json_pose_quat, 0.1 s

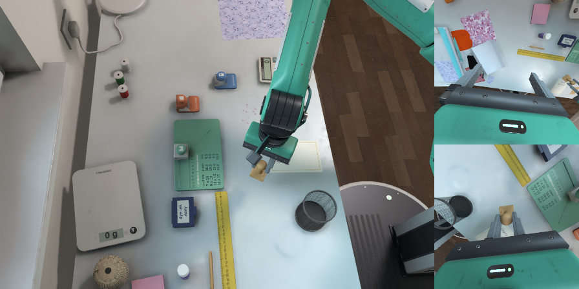R 530 -133 858, 8 15 -99, 89 -46 0, 24. L 637 273 1059, 0 0 -100, 0 -100 0, 110. Camera 687 216 1694, -5 -44 -90, -100 6 3
{"right": {"position": [0.530, -0.133, 0.858], "rotation": [0.044, -0.851, -0.518, -0.073], "gripper": 0.024}, "left": {"position": [0.637, 0.273, 1.059], "rotation": [0.000, 1.000, 0.000, -0.001], "gripper": 0.110}}

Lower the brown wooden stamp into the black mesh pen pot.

{"right": {"position": [0.519, -0.124, 0.903], "rotation": [0.043, -0.862, -0.499, -0.074], "gripper": 0.014}, "left": {"position": [0.638, 0.273, 1.059]}}
